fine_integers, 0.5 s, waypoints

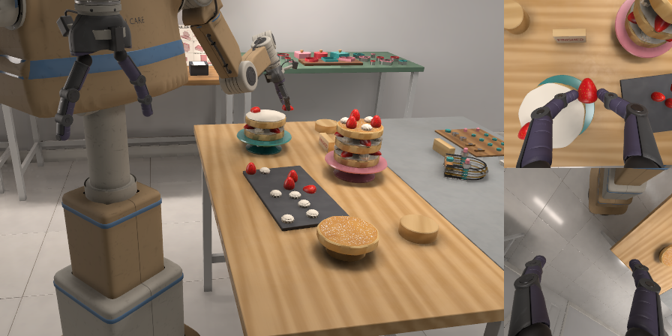R 366 -248 1301, 0 0 -100, 0 100 0, 126, tips 0 -74 146, 0 74 147. L 31 742 1046, 25 28 -93, 76 -65 2, 27, tips 0 21 146, 0 -22 147. Base. Camera 941 -661 1522, -55 73 -40, 79 61 3
36558,-24829,130072,0,-31398,28,12610,0,-7438,14612,0,7366,14673,3114,74222,104575,-26751,-12400,-5290,2707,0,2148,14632,0,-2219,14671,0,0,0

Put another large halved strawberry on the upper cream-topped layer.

36570,-24854,130062,-1,-31407,24,12610,0,-7436,14613,0,7360,14675,-3263,79413,101349,-26652,-12401,-5156,1345,0,1811,14556,0,-1565,14489,-6,-1,3
